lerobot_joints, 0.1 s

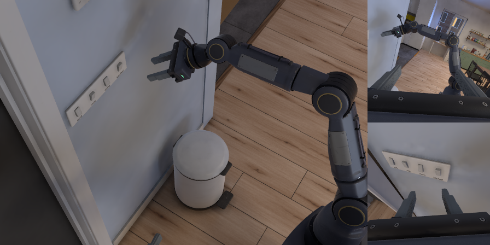R joints -5 31 -3 61 13 37 142, 719 -184 1155, 77 36 -53, 43 -90 0, 52. L joints -59 -15 -73 93 51 96 102, 345 237 1249, 12 -99 -7, -95 -13 28, 110. Torso joints 453. Camera 156 501 2263, 30 -44 -85, -83 -55 -1
{"right_j1.pos": -5.5, "right_j2.pos": 31.4, "right_j3.pos": -3.0, "right_j4.pos": 61.0, "right_j5.pos": 13.0, "right_j6.pos": 37.0, "right_j7.pos": 141.8, "right_grip.pos": 47, "left_j1.pos": -59.2, "left_j2.pos": -15.3, "left_j3.pos": -73.3, "left_j4.pos": 93.3, "left_j5.pos": 51.5, "left_j6.pos": 96.4, "left_j7.pos": 102.2, "left_grip.pos": 100, "t1.pos": 453.5}

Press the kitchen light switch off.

{"right_j1.pos": -5.8, "right_j2.pos": 30.3, "right_j3.pos": -3.3, "right_j4.pos": 61.2, "right_j5.pos": 12.8, "right_j6.pos": 37.8, "right_j7.pos": 142.2, "right_grip.pos": 77, "left_j1.pos": -59.2, "left_j2.pos": -15.3, "left_j3.pos": -73.3, "left_j4.pos": 93.3, "left_j5.pos": 51.5, "left_j6.pos": 96.4, "left_j7.pos": 102.2, "left_grip.pos": 100, "t1.pos": 453.4}
